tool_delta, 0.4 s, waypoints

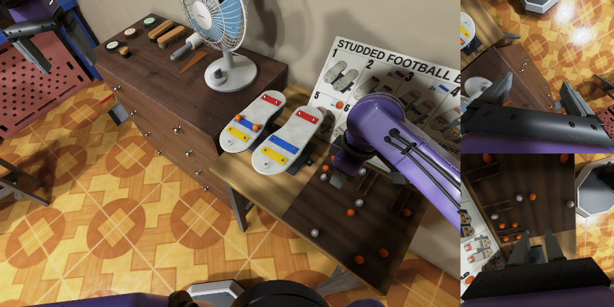R 201 532 268, -1 100 1, -69 0 -73, 31. L -383 264 442, 0 100 0, -100 0 -10, 94. Base. Camera 681, -10 83 55, 99 13 0

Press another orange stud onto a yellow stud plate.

R560497565501501505500 L500500500500500500500 B500500500
